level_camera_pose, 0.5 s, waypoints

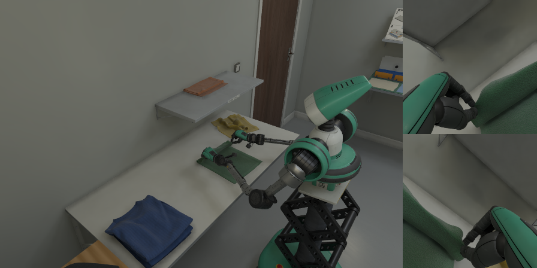R 193 1103 1674, -51 76 40, -61 -65 46, 0, tips 15 33 124, 17 47 124, 6 45 63, -10 43 56, -22 42 51. L 6 1102 1491, -40 76 51, 48 65 -59, 0, tips 15 -41 124, 17 -56 126, 6 -45 63, -10 -43 56, -22 -42 51. Base. Camera 1170, -1 53 85, 100 2 0
R548776669449576540439435546000t500500500i500500500m500500500r500500500l500500500 L502775623460576551548565441000t500500500i500500500m500500500r500500500l500500500 B500500500

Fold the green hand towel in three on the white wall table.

R554781663451578540439437547000t503525490i505476487 L506781618460577549549563440000t503477489i504526487r500500499
